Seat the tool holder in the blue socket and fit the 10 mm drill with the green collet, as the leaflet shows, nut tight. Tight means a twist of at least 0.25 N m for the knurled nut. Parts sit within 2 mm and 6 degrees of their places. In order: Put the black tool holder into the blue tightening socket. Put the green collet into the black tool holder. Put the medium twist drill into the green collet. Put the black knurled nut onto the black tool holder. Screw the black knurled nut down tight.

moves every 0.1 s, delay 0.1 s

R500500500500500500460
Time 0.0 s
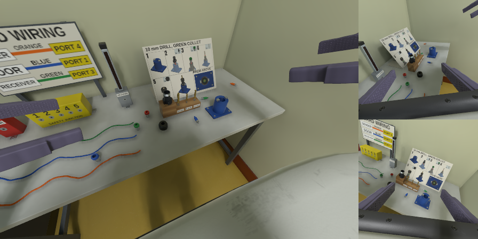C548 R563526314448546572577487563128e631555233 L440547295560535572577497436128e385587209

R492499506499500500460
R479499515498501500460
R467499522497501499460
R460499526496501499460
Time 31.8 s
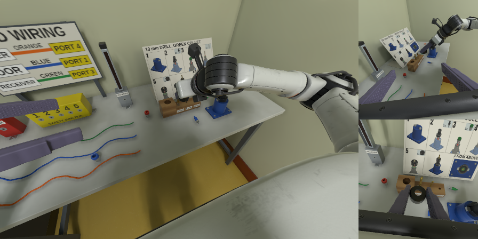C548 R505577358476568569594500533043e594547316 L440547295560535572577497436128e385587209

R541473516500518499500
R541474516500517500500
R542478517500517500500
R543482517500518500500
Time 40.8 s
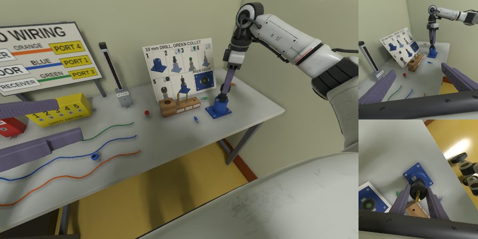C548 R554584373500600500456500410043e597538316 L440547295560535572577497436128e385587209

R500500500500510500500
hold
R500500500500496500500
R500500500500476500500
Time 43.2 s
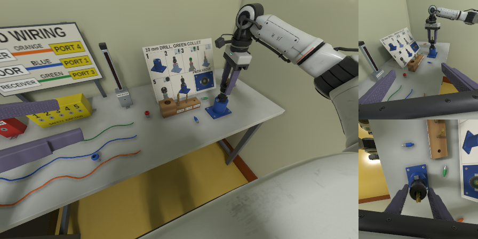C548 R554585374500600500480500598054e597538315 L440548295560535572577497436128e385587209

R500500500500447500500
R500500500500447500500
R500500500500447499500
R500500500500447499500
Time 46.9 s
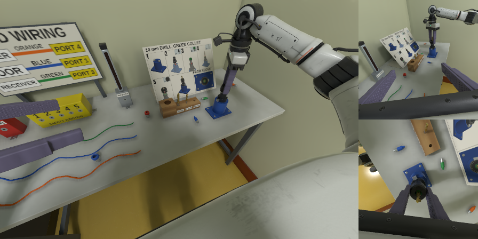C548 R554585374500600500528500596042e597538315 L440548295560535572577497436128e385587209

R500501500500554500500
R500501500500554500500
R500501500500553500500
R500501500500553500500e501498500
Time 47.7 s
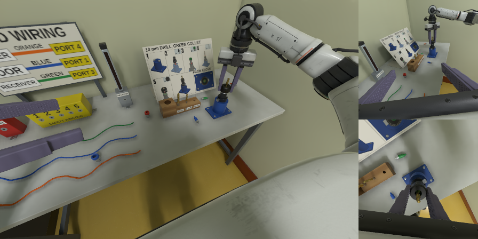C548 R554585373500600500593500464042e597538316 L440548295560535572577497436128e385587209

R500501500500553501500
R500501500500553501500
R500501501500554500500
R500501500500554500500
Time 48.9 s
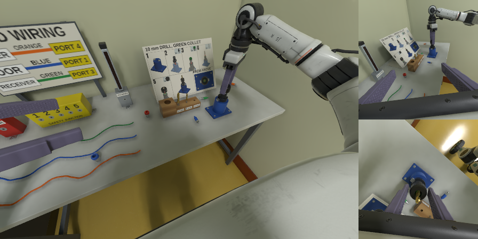C548 R554584373500600500442500418053e597539316 L440547295560535572577497436128e385587209

R499500500500456500500
R499500500500448500500
R500500500500447500500
R500500500500446500500
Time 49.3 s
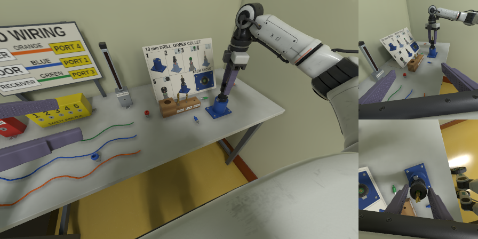C548 R554584373500600500504500400053e597538316 L440547295560535572577497436128e385587209

R500500500500446500500
R500500500501447500500
R500500501501447500500
R501500501500446500500
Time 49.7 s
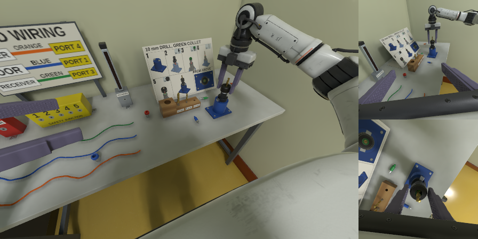C548 R554584373500600500576500435053e597538316 L440547295560535572577497436128e385587209

R500500500500446500500
R500500500500447500500
R500500500500447500500
R500500500500447500500
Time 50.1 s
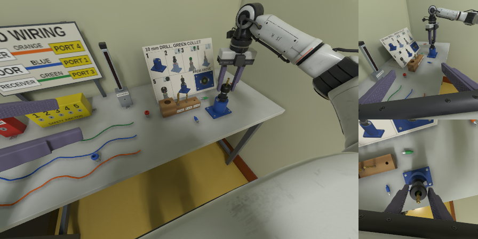C548 R554584374500600500599500512053e597538316 L440547295560535572577497436128e385587209

R500500500500446500500
R500500500500446500500
R500500500500447500500
R500500500500447500500
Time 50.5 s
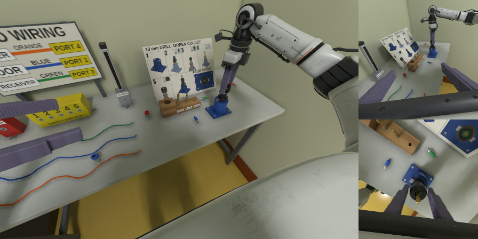C548 R554584374500600500558500581053e597538316 L440547295560535572577497436128e385587209

R500500500500447500500
R500500500500446500500e501497500
R500500500500446500500
R500500500500447500500
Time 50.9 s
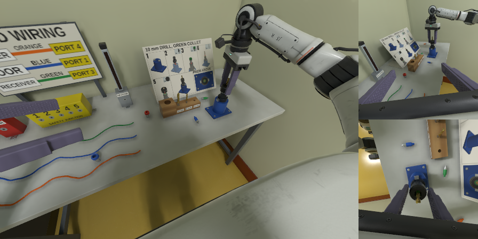C548 R554585374500600500480500598053e597538315 L440548295560535572577497436128e385587209

R500500500500447500500
R500500500500447500500
R500500500500446500500
R500500500500446500500
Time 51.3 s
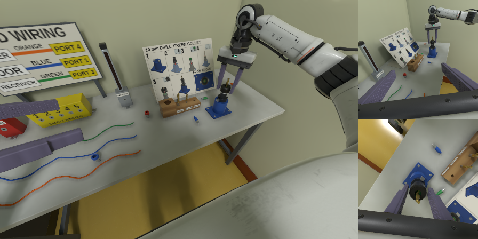C548 R554585374500600500415500552053e597537315 L440548295560535572577497436128e385587209

R500500500500447500500
R500500500500447499500
R500500500500450499500
R500500500500469500500
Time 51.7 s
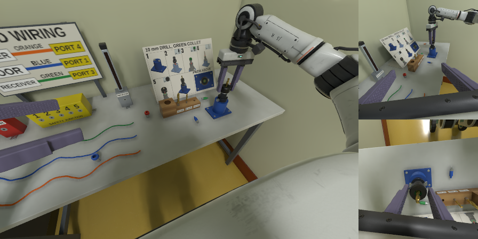C548 R554585374500600500404500473053e597537315 L440548295560535572577497436128e385587209

hold
R500500500500499500500
R500500500500500500460
R500501500500500500460
R500501500500500500460
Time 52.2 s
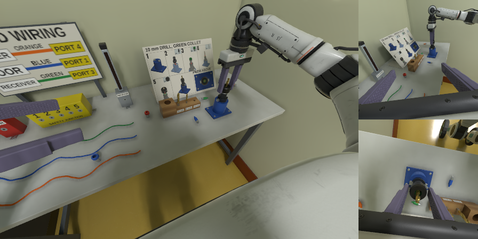C548 R554585374500600500410500456053e597537315 L440548295560535572577497436128e385587209

hold
R500500500500500500490
R500500500500500500490
R500500500500500500490
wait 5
R500500500500523500500
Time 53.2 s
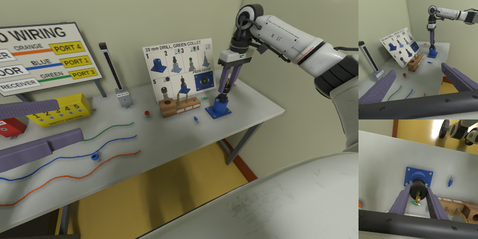C548 R554585374500600500410500456043e597537315 L440548295560535572577497436128e385587209

R500500500500546500500
R500500500500553500500e501497499 Le499500500
R500500500500554500500
R500500500500554500500
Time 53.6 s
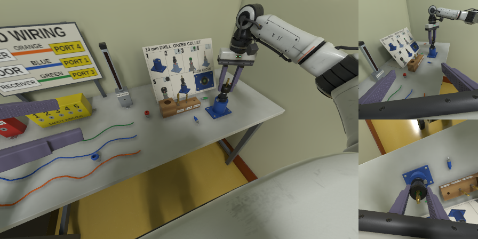C548 R554585374500600500402500520043e597537315 L440547295560535572577497436128e385587209

R499500500500553500500
R499500500500553500500
R499500500500554500500
R499500500500554500500
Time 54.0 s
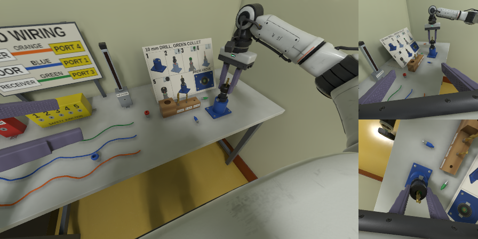C548 R554585374500600500448500586043e597537315 L440547295560535572577497436128e385587209

R499500500500553501500
R499500500500553501500
R499500500500554501500
R499500500500554500500
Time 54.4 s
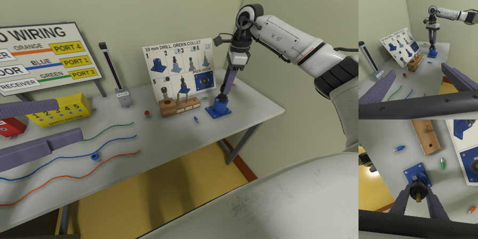C548 R554585373500600500528500596043e597538315 L440547295560535572577497436128e385587209

R499500501500554501500
R499500501500554501500
R499500501500553501500e500498501
R499500501500553501500
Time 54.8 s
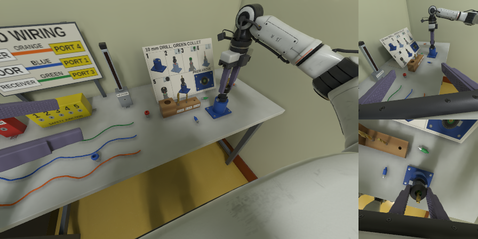C548 R554585373500600500590500544043e597538316 L440547295560535572577497436128e385587209

R499500501500554501500
R499500501500554500500
R499500501500554500500
R500500501501554501500
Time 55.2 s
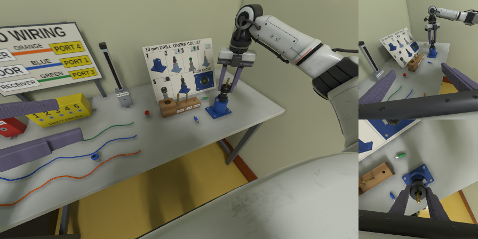C548 R554585373501600499593499464043e597538316 L440547295560535572577497436128e385587209

R500500501501553500500
R500500501500553500500
R500500501500554500500
R500500501500554500500
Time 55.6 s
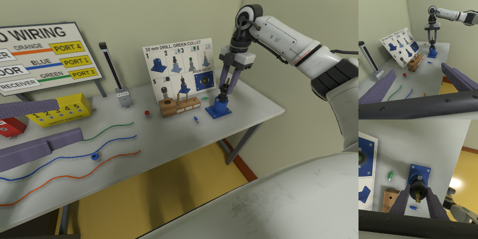C548 R554585373500600500537500407043e597539316 L440547295560535572577497436128e385587209

R500500501501554500500
R500500501501554500500e502498499
R500500500500550500511
R500500500500530500500
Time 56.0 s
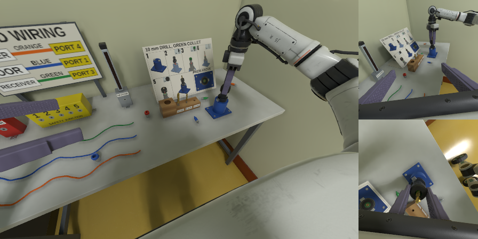C548 R554585374500600500457500410043e597539316 L440547295560535572577497436128e385587209

R500500500501510500500
hold
R500500500500500500500
hold
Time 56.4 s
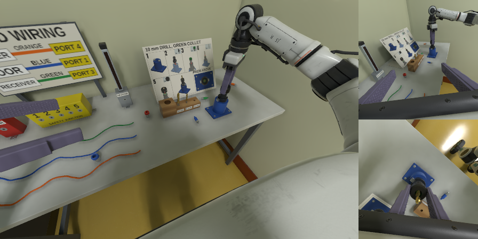C548 R554585373500600500442500419043e597539316 L440547295560535572577497436128e385587209

hold
hold
R500500500500496500500
R500500500500477500500
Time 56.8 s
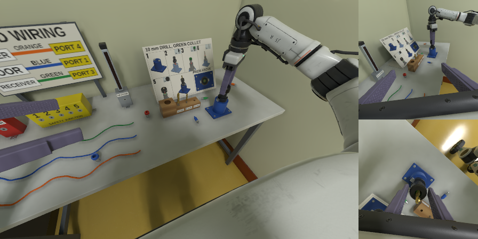C548 R554585373500600500443500418054e597539316 L440547295560535572577497436128e385587209

R500500500500457500500
R500500500500448500500
R500500500500447500500
R500500500500447500500
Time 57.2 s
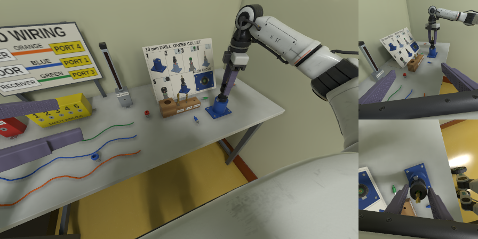C548 R554585373500600500504500400054e597539316 L440547295560535572577497436128e385587209

R500500500501446500500
R500500500501446500500
R501500500500447500500
R500500501500447500500
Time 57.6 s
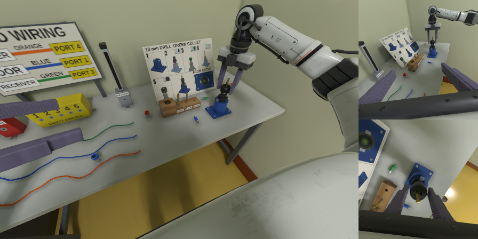C548 R554585373500600500576500435054e597539315 L440547295560535572577497436128e385587209

R500500500500446500500
R500500500500446500500
R500500500500447500500
R500500500501447500500
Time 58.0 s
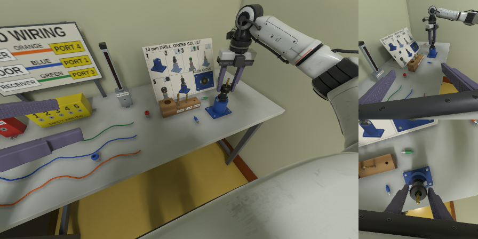C548 R554585374500600500599500512054e597539316 L440547295560535572577497436128e385587209

R500500500501446500500
R500500500500446500500
R500500500500447500500
R500500500500447500500e501496500
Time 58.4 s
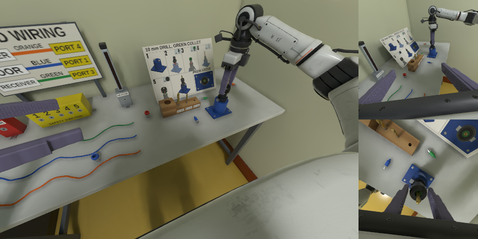C548 R554585373500600500559500581054e597538315 L440547295560535572577497436128e385587209

R500500500500447500500
R500500500500447500500
R500500500500446500500
R500500500500446500500
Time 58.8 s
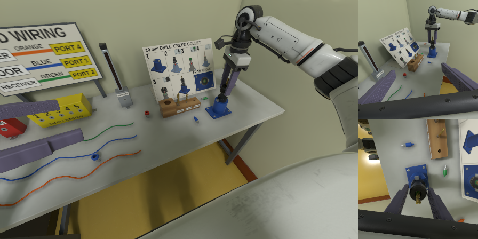C548 R554586373500600500481500598054e597538315 L440548295560535572577497436128e385587209

R501500500500447500500
R501500500500447500500
R500499500500446500500
R500499500500446499500
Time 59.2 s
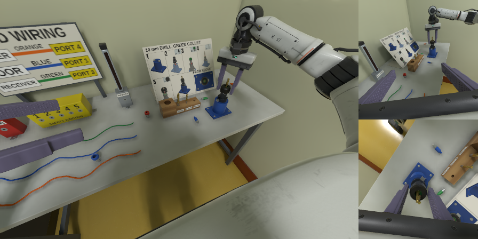C548 R554586373499600500415500552054e598538315 L440548295560535572577497436128e385587209

R500500500501447499500
R500501500500447500500
R500501500500450500500
R499500500500469500500
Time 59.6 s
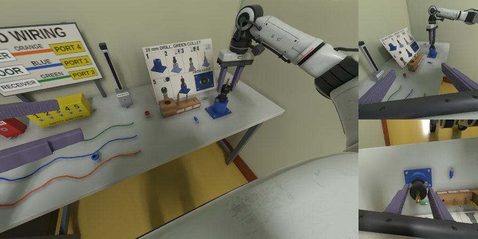C548 R554586374500600500404500473054e597537315 L440548295560535572577497436128e385587209

hold
R500500500500499500500
R501500500500500500460
R500500500500500500460
R500500500500500500460
hold
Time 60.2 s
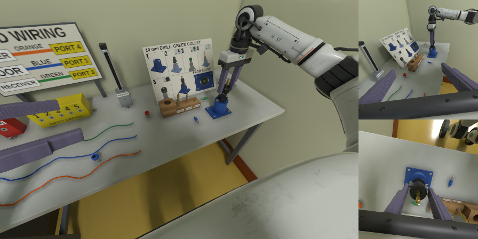C548 R554586373500600500410500456054e597537315 L440548295560535572577497436128e385587209

hold
R500500500500500500490
R500500500500500500490
R500500500500500500490
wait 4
R500500500500523500500
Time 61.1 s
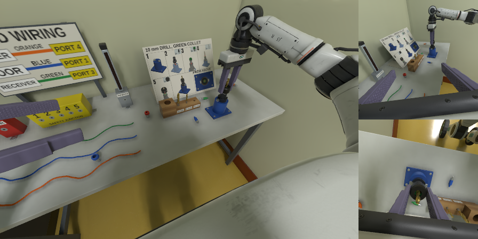C548 R554585373500600500410500456042e597537315 L440548295560535572577497436128e385587209

R500500500500546500500
R500500500500553500500e500498500 Le499500500
R500500500500554500500
R500500500500554500500
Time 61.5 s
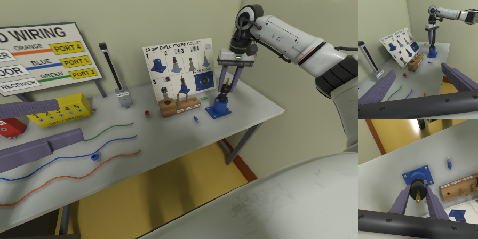C548 R554585374500600500402500520042e598537315 L440548295560535572577497436128e385587209

R500500500500553500500
R499500500500553500500
R499500500500554500500
R499500500500554500500
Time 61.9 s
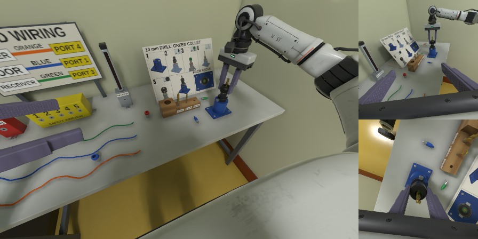C548 R554585373500600500448500586042e597537315 L440548295560535572577497436128e385587209

R499500500500553501500
R499500500500553501500
R499500500500554500500
R499500501500554500500e501498500
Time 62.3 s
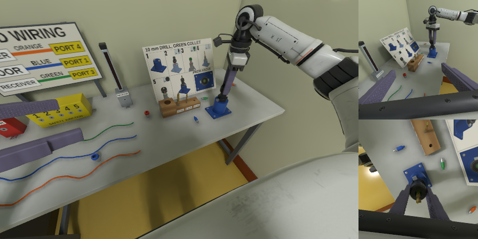C548 R554585373500600500518500598042e597538315 L440548295560535572577497436128e385587209

R499500501500553501500
R499500501500554501500
R499500501500554500500
R499500501500553500500
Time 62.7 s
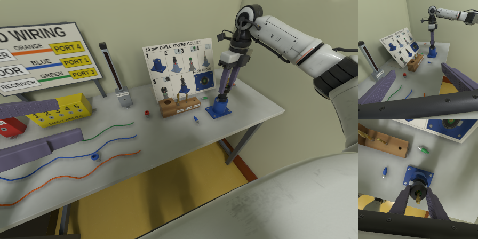C548 R554585373500600500590500544042e597538315 L440547295560535572577497436128e385587209

R499500501500553501500
R500500501501554501500
R500500501501554500500
R500500501500554500500
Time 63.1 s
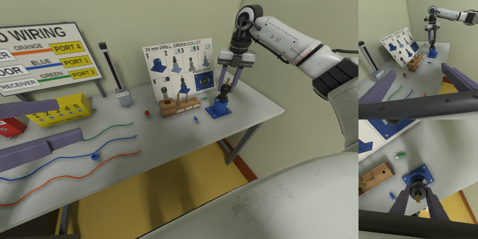C548 R554585373500600500593500464042e597539315 L440547295560535572577497436128e385587209

R500500501500554501500
R500500501500553500500
R500500501500553500500
R500500501501554500500e502499499
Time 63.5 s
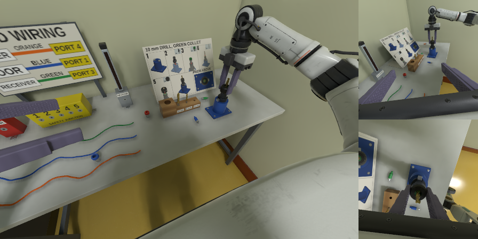C548 R554585373500600499537499407042e597539316 L440547295560535572577497436128e385587209

R500500501501554500500
R500500501500554500500
R500500500500550500512
R500500500500530500500
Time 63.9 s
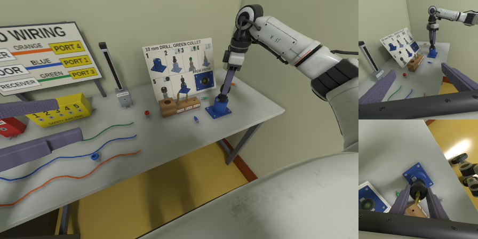C548 R554585374500600500457500410042e597539316 L440547295560535572577497436128e385587209

R500500500500510500500
hold
R500501500500496500500
R500501500500477500500
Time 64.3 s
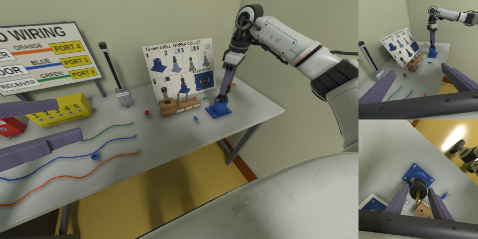C548 R554585374500600500442500418054e597540316 L440547295560535572577497436128e385586209

R500500500500458500500
R500500500500450500500
R500500500500448500500
R500500500500447500500
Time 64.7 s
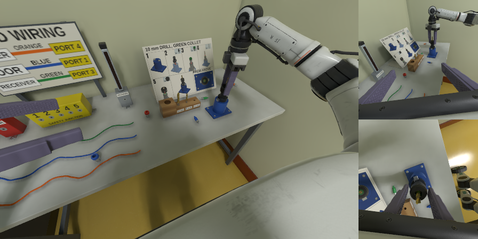C548 R554585374500600500502500400054e597539316 L440547295560535572577497436128e385587209

R500500500501448500500
R500500500501448500500
R500499500500448500500
R500499500500448500500
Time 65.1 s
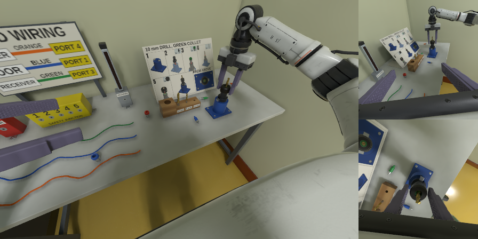C548 R554585373500600500573500432054e597539315 L440547295560535572577497436128e385587209

R500500500500448500500e502496499
R500500500501448500500
R500500500501448500500
R500500500500448500500
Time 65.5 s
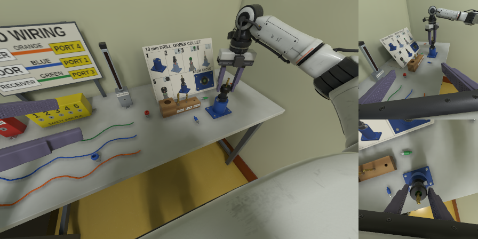C548 R554585373500600500600500506054e597538315 L440547295560535572577497436128e385587209

R501500500500448500500
R500500500500448500500
R500500500500448500500
R500500500500448500500
